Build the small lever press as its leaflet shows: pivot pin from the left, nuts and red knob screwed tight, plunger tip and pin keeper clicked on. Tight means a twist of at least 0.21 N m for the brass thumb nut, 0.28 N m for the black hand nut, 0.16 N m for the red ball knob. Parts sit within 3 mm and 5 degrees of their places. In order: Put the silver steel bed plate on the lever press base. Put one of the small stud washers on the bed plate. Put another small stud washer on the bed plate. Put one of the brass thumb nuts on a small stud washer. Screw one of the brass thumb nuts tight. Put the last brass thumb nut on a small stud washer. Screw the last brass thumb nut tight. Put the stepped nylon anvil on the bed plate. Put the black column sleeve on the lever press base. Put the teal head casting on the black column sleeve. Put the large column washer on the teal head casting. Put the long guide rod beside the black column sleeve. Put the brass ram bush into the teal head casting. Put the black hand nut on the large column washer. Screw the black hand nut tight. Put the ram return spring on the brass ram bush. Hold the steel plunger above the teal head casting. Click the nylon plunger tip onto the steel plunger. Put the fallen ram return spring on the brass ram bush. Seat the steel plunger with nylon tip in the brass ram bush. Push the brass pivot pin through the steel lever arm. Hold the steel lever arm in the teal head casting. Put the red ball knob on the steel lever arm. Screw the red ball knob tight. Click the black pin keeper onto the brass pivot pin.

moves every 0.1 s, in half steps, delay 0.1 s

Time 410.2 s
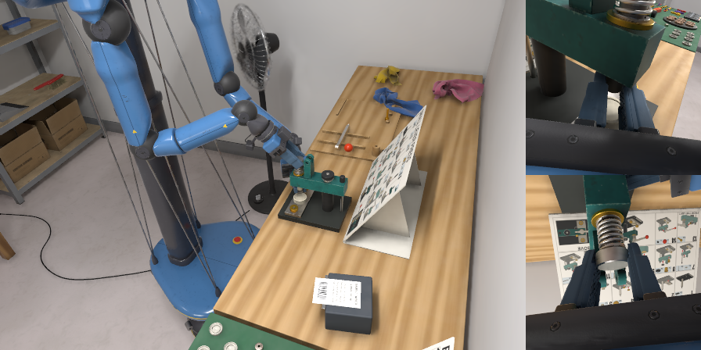C538 R511691499566575490516499599033e395666502 L510718498510513401400500490018e450665593

hold
hold
R498508499499500502510 L500500500499500502510
hold
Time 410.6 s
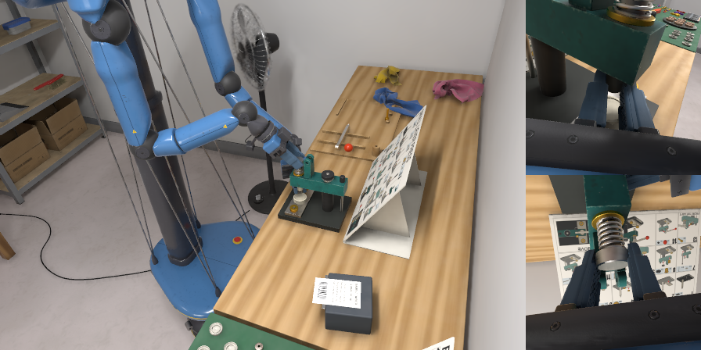C538 R511692499566575490516499599033e395666502 L510719498510512401400501490018e451665593

hold
hold
hold
R500502500 L499502502
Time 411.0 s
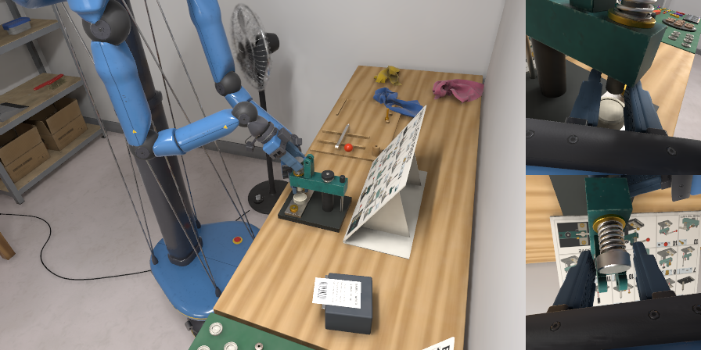C538 R511693499565575490516500599043e395666502 L510719498510511401400500490028e452665592

L498502504
L497500514
L497496530
L497492552503500499500
